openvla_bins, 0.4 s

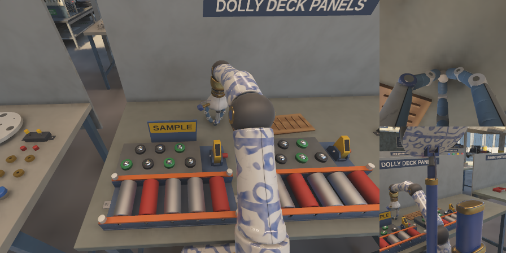R 118 -26 829, 0 73 68, -5 -68 73, 13, tips 0 -13 146, 13 7 146, -13 7 146. Base. Camera 1418, 0 -73 -69

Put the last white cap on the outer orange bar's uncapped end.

133 119 113 128 128 128 1 128 129 127 128 128 128 128 128 128 128 128 128
